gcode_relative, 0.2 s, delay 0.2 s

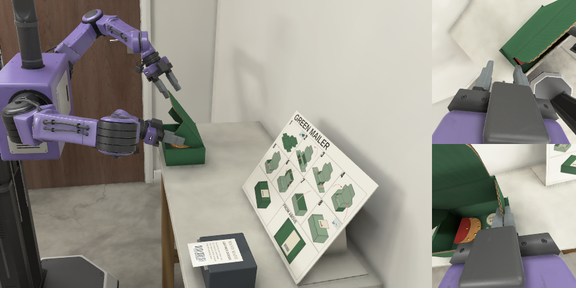R 505 -73 973, 95 2 -32, 2 -100 -1, 6. L 492 142 1070, 53 -25 -81, -73 -62 -29, 46. Base. Camera 383 -1321 1606, 17 87 -46, 98 -17 6

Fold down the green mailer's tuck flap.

T1 G91 G1 X0.0 Y0.0 Z0.0 A0.0 B0.0 C0.0 S5.0
T2 G91 G1 X4.5 Y-10.5 Z13.3 A5.0 B3.4 C-5.0 S50.0
